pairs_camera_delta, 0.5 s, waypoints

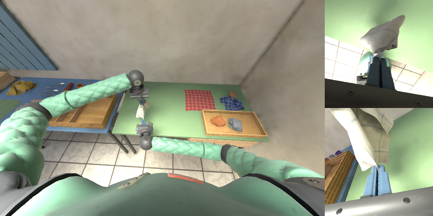R -145 96 825, -23 -55 80, 93 10 34, 2. L -143 -35 750, 0 61 80, 100 -7 5, 2. Base. Head 0 52. Camera 1667, 0 -61 -79

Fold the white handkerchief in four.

R: position x=-8 y=-10 z=-13 rotation rx=-6.4 ry=+2.6 rz=-1.1 grip=-2 | L: position x=-5 y=-22 z=+13 rotation rx=-0.3 ry=-11.6 rz=-15.3 grip=-2 | base forward=+0 left=+0 turn_left=+0.0 | head pan=+0.1 tilt=+0.0
